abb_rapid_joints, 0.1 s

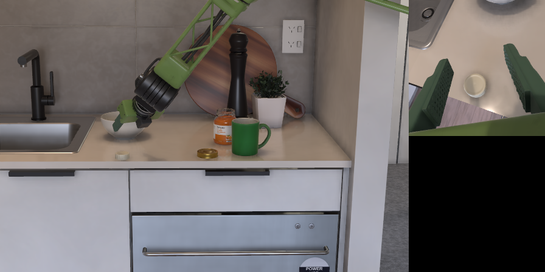R joints 2 68 73 -99 37 -50, 1177 -173 90, 56 -61 -57, -73 -69 1, 63. Torso joints 860. Base. Camera 530 1573 540, 23 -94 -25, -97 -24 1
MoveAbsJ [1.6,67.9,73.2,-99.0,36.6,-49.7], vmax, fine, tool0;
g_MoveTo 62.6;
Set_torso [859.6];
Set_base [0.0,0.0,0.0];

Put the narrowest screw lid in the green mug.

MoveAbsJ [-0.3,68.7,74.1,-100.2,39.5,-45.4], vmax, fine, tool0;
